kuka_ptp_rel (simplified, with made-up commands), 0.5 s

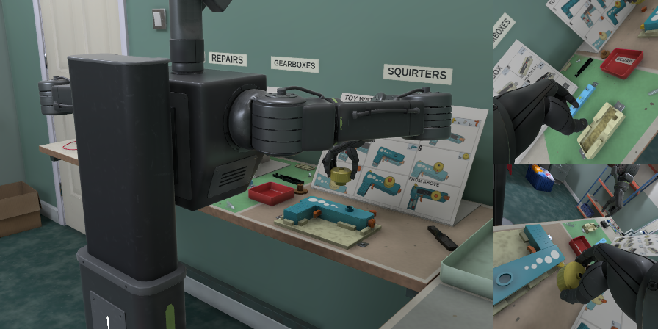R joints 89 32 -98 80 125 -66 -71, 520 -64 910, 1 0 -100, -33 95 0, 47, tips 13 10 104, 18 69 105, 3 69 105, -11 64 102, -23 64 92. L joints 120 99 -122 134 70 -57 25, 401 334 937, 0 0 -100, -97 26 0, 13, tips 13 -21 104, 13 -58 105, 6 -36 62, -9 -33 55, -18 -33 50. Torso joints 678. Base. Camera -602 -738 1323, 71 64 -29, 67 -74 -1

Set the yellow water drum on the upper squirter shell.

R: PTP_REL {A1 6.24, A2 2.33, A3 -9.64, A4 4.14, A5 6.77, A6 -12.26, A7 -26.38}
R: GRIP(32.4)
R: SET_index({index_x 0.4, index_y 1.3, index_z -0.1})
L: PTP_REL {A1 0.05, A2 -0.02, A3 0.08, A4 -0.01, A5 0.11, A6 -0.09, A7 -0.02}
L: GRIP(13.4)
